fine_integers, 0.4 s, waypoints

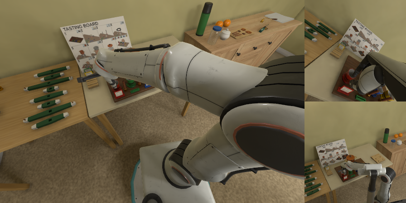R 511 278 122, 11 1 -99, 98 19 11, 1, tips 21 50 176, 22 83 178, 9 61 104, -14 58 91, -30 55 83. Base. Camera 11 144 614, 57 -10 -82, -17 -99 0
51122,27797,12245,19556,23632,1203,58,2125,4976,17625,2239,8276,17812,885,6051,10358,-1410,5776,9086,-3044,5455,8265,0,0,0

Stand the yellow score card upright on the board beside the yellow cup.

58302,34563,12392,19500,23636,1348,67,2111,4964,17625,2252,8251,17811,839,6106,10465,-1409,5676,9342,-2975,5512,8377,-19,7,0
